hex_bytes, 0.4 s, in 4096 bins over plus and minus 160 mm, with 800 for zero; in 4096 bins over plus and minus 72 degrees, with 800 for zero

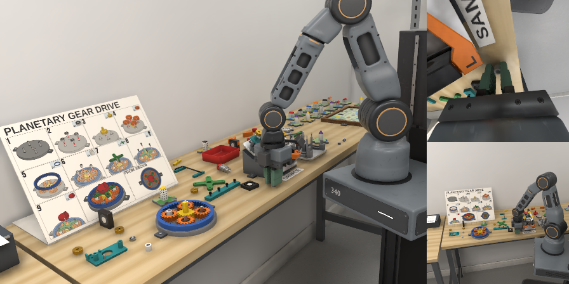R 142 460 1092, 0 100 1, 67 1 -74, 13. Base. Camera 482, -2 29 96, 100 7 0

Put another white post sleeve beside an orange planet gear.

803801755800800800EFE800800800
